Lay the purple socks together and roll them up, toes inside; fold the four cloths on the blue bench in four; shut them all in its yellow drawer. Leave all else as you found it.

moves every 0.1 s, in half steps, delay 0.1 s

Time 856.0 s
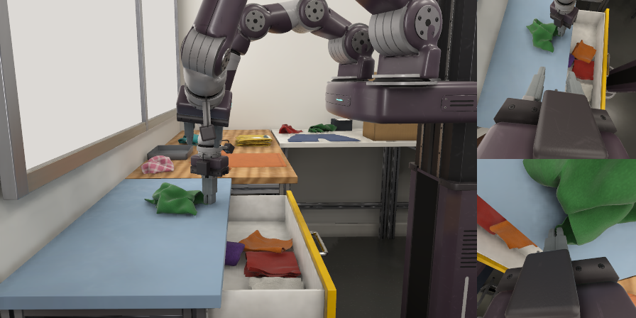C511 R479583521497600501410496543000e510462527 L482529454491570571599514499044e520429426

hold
hold
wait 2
R500492502
R500484502500498500500
R500476502500496500500
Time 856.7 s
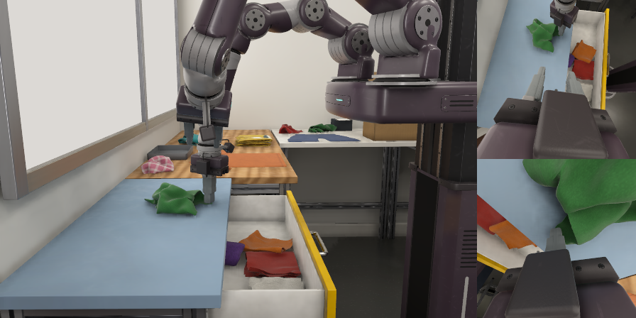C511 R479581521496600502410496543000e510461527 L482529455491570571599514499044e520429426

R500470502500494500500
R500474502
R498480502500498500500
R500490502500498498500
hold
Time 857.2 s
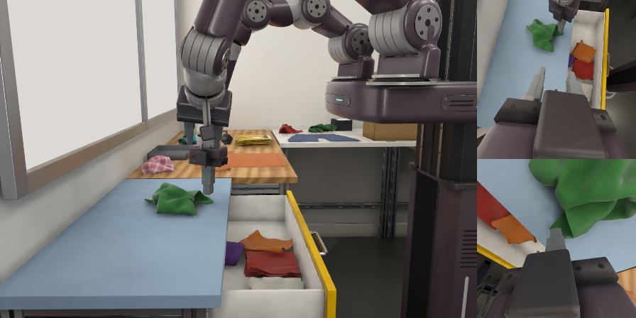C511 R478576521496600501408496540000e511456528 L482529455491570571599514499044e520429426

hold
R502498500500508500524
R502496500500518500500
R502496502500526502500
R500498502500530502500
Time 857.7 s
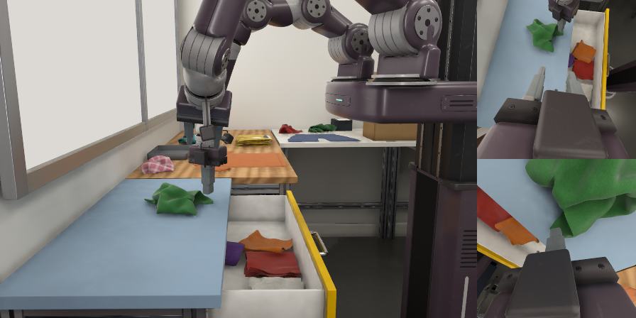C511 R478575521497600502414496550000e511456528 L482529455491570571599514499044e520429426

R500498502500532500500
R502496502500534500500
R502496502500534500500
R502496500500532500500
R502496500500532500500
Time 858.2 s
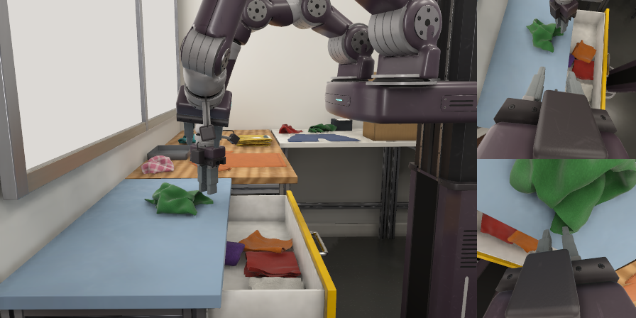C511 R478575521497600503431496572024e511456528 L482529455491570571599514499044e520429426

R502496502500532500500
R502498502500532500500
R502498502498532500500
R502504502498532500500
R502510502500534500500
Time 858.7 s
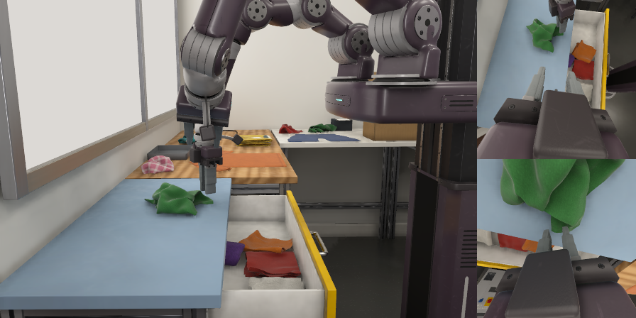C511 R478575521498600502456497590024e512456528 L482529455491570571599514499044e520429426

R502514504500532500500
R502516504500530500500
R502516504500524500500
R502510502500518500500
R502504502
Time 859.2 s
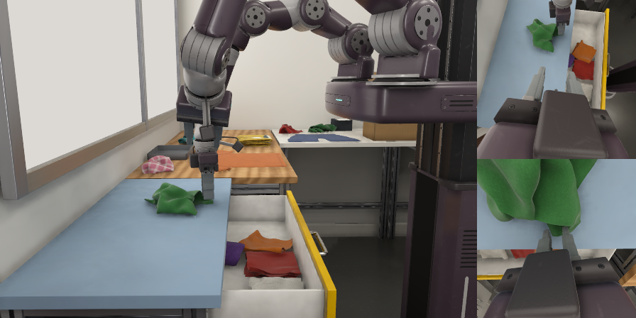C511 R478579521500600503483497599024e510460528 L482529455491570571599514499044e520429426

hold
hold
R502508500
R502516500
R502512502
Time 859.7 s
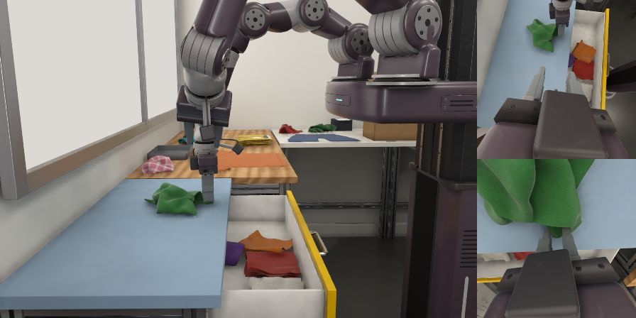C511 R478581521500600503484497599024e510462528 L482529455491570571599514499044e520429426

hold
hold
hold
R502500500
R502504502
R502506502
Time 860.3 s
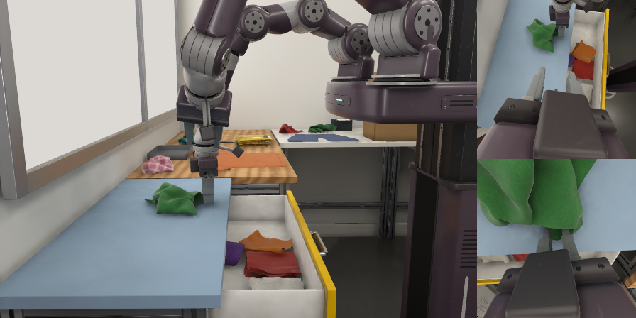C511 R478582521500600503484497599024e510463528 L482529455491570571599514499044e520429426

R502504502
hold
hold
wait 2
R502504502500500500497
hold
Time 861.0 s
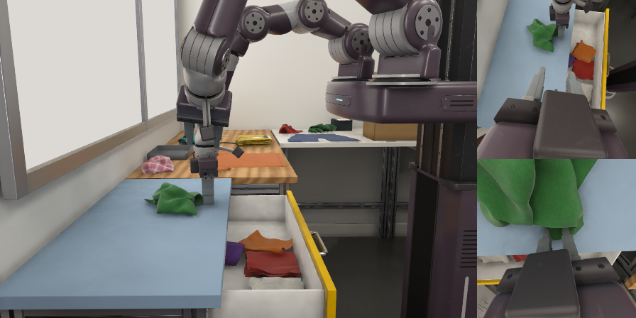C511 R478582521499600503484497599024e510463528 L482529455491570571599514499044e520430426

R502502504500500500497
R502502506
R502502506500500500497
hold
R502504504502500500497
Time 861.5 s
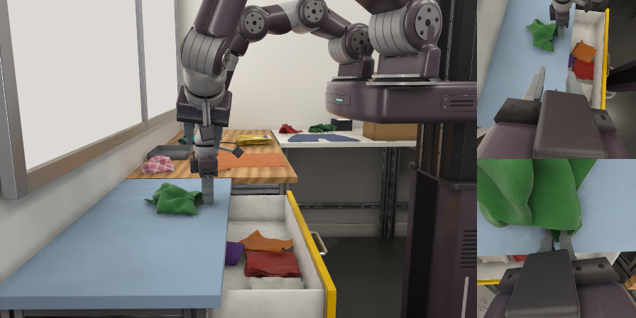C511 R478582522499600502484498599016e510463528 L482529454491570571599514499044e520429426

hold
R502504504500500500497
hold
R504502504500500500497
hold
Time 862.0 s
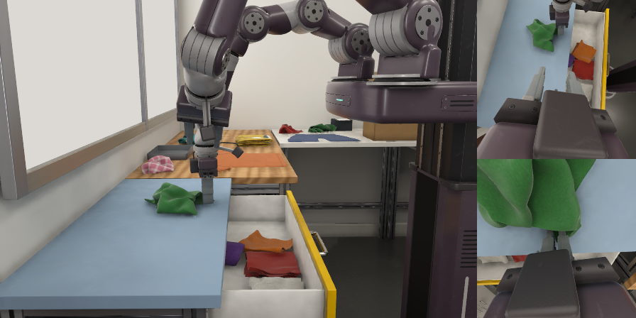C511 R478582522499600503484497599006e510463528 L482529454491570571599514499044e520430426

R504504502500500500497
hold
hold
hold
R504502502
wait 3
R502504504
hold
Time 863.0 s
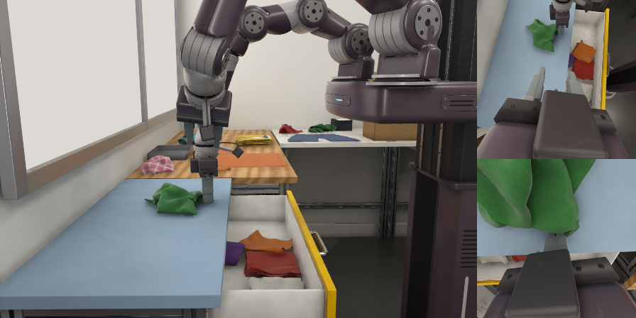C511 R478582522499600503484497599002e510463529 L482529455491570571599514499044e520429426

R504502502
hold
hold
hold
R502482502500494500500 L502500504500500500496
R502460500502484500500 L502502504502502500500
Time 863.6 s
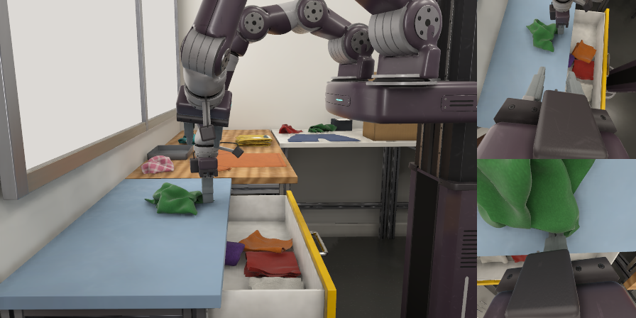C511 R478582523499600503483497599002e510462529 L482529455491570571599514499044e520430426

R500438500502476500500 L502502504
R498426498502470498500 L502504504504500500500
R498420498502468498500 L502506506504500500500
R498420498502468500500 L502506506504500502500
R498426498502468502500 L500506506504500502500
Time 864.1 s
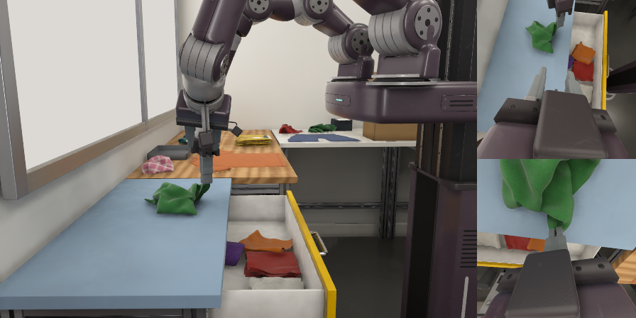C511 R477564522498600504459495591002e515446529 L482531455492568573599513498040e518432425

R500434496502468502500 L500506506504500500500
R502440494502466504500 L502506506
R502442492500466506500 L502506506504500500500
R504444492500466506500 L502504504
R504444494500466504500 L502504504502500500500
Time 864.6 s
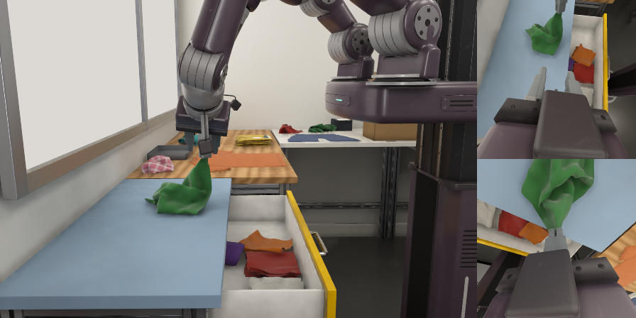C511 R477547520492600504433492574002e522432529 L481533457493565576599513498040e517435425

R502444494500466504500 L500506506504500500500
R502446494500468506500 L500506506504500502500
R504446492500468506500 L500506506504500502500
R504446492500468504500 L502506506504500500500
R502446494500466504500 L502506506
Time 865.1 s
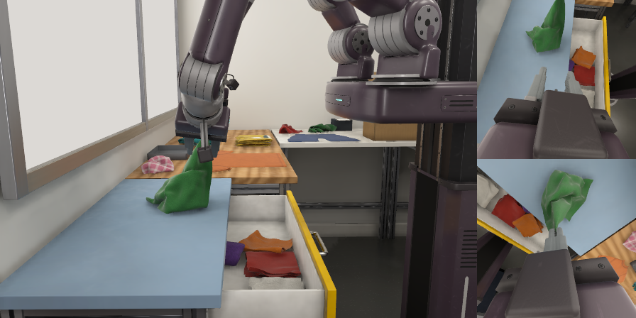C511 R477532518486599501414487550002e530421530 L481535458493562578599514498040e515438424

R502444494500466506500 L500504504502500500500
R504438492502468508500 L500504506504502500500
R504432490502468508500 L502506506504502502500
R504426488504468508500 L502508506504500502500
R502422486504468510500 L502506504504500500500
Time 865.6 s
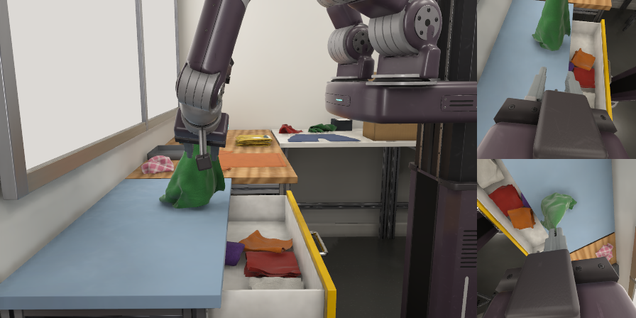C511 R478515515479598497404480520002e541411532 L481537459493560580599514498040e514442423

R502422486504468510500 L502504504504500500500
R502424488504470508500 L500504506
R502438490502476508500 L500504506502500500500
R502456494502484506500 L502502504502500500500
R502478498502492502500 L502500502
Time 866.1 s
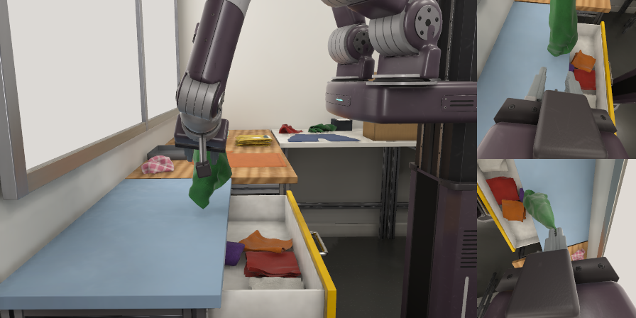C511 R478496511472596494404471494002e551405534 L481539460494557582599514498040e513444423

hold
hold
hold
hold
hold
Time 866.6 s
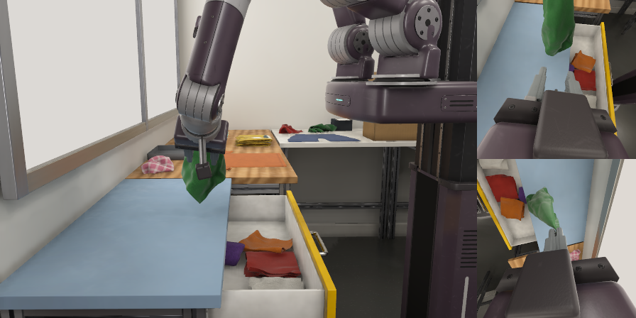C511 R478495511472596494405471492002e551405534 L480539460494557582599514498040e513444423

hold
hold
hold
hold
R504498502
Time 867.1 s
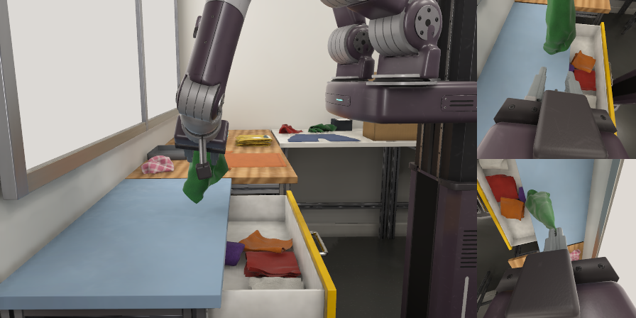C511 R478495511472596494405471492002e551405534 L481539460494557582599514498040e513444423

hold
hold
hold
hold
hold
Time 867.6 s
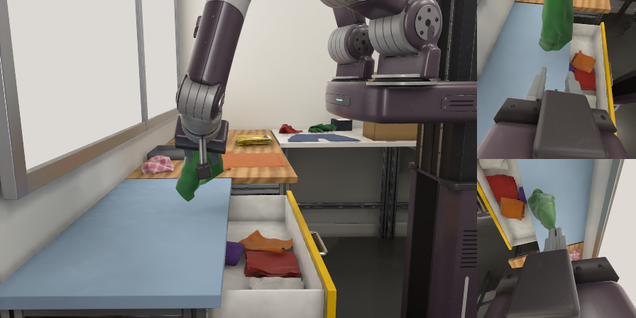C511 R478495511472596494405471492002e551404534 L481539460494557582599514498040e513444423

hold
hold
hold
hold
hold
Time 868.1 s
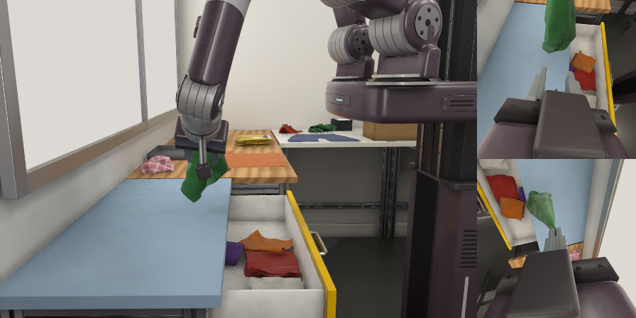C511 R478495511472596494405471492002e551404534 L481539460494557582599514498040e513444423

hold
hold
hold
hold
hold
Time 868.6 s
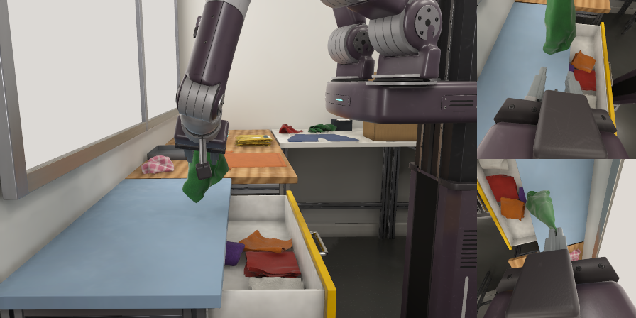C511 R478495511472596494405471492002e551404534 L481539460494557582599514498040e513444423

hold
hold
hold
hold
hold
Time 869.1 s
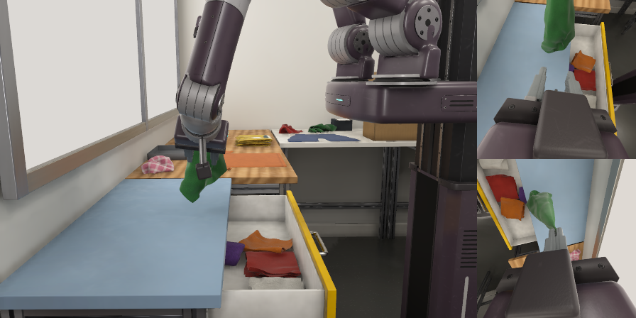C511 R478495511472596494405471492002e551404534 L481539460494557582599514498040e513444423

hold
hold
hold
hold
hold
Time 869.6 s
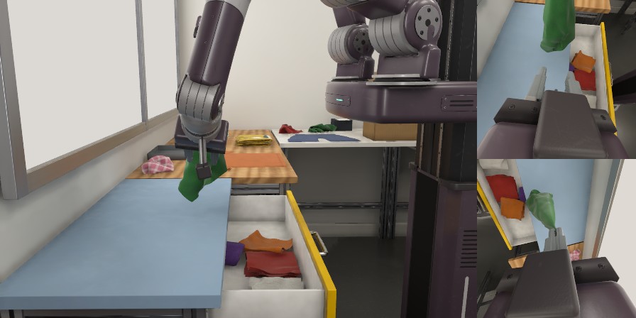C511 R478495511472596494405471492002e551404534 L481539460494557582599514498040e513444423

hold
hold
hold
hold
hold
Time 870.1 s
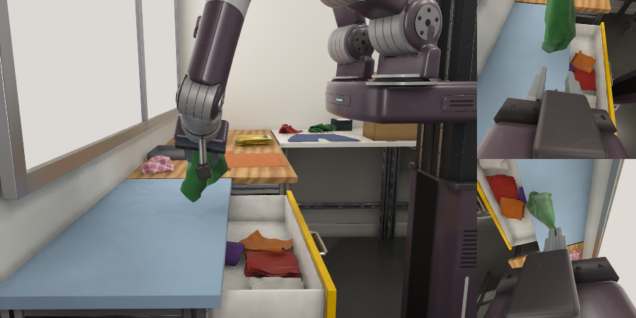C511 R478495511472596494405471492002e551404534 L481539460494557582599514498040e513444423

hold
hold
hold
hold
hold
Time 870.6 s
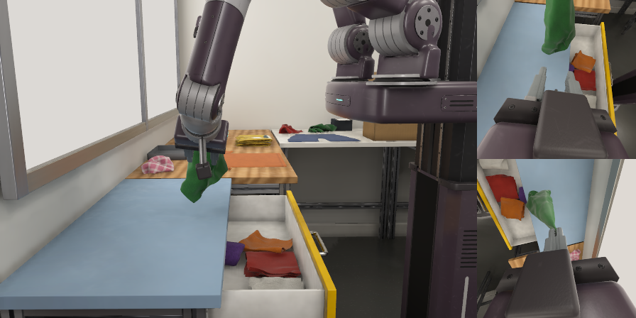C511 R478495511472596494405471492002e551404534 L481539460494557582599514498040e513444423

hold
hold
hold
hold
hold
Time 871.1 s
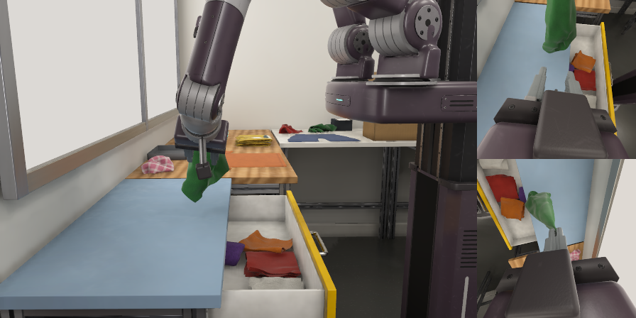C511 R478495511472596494405471492002e551404534 L481539460494557582599514498040e513444423

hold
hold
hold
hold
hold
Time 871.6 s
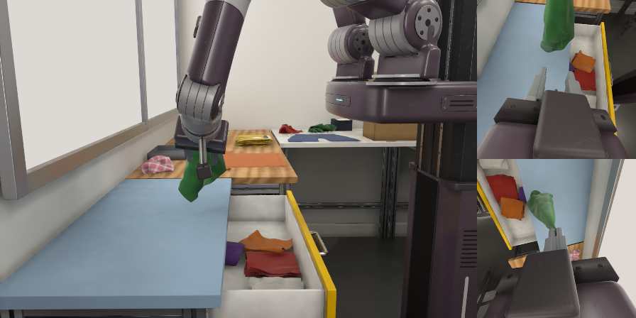C511 R478495511472596494405471492002e551404534 L481539460494557582599514498040e513444423

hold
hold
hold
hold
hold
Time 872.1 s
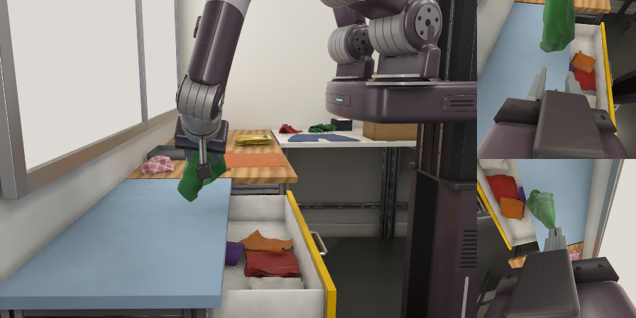C511 R478495511472596494405471492002e551404534 L481539460494557582599514498040e513444423

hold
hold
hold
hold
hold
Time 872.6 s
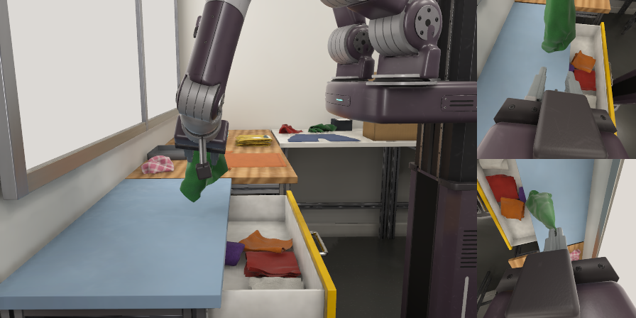C511 R478495511472596494405471492002e551404534 L481539460494557582599514498040e513444423

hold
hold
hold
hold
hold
